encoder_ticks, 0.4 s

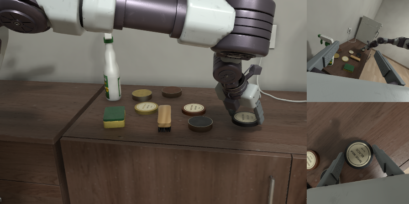R joints 43 77 -64 89 -40 -27 -63, 509 -585 45, 48 -26 -84, -48 -88 0, 79. L joints 42 44 -25 135 -46 -6 -90, 466 14 381, 37 -92 -11, -92 -38 10, 104. Torso joints 750. Camera -465 -540 514, 89 21 -40, 21 -98 -4
2543,2927,1317,3058,1594,1745,1331,79,2524,2550,1760,3582,1525,1975,1021,104,750

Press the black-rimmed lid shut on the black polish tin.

2624,2862,1297,3109,1503,1676,1380,66,2526,2550,1759,3584,1524,1974,1024,104,749
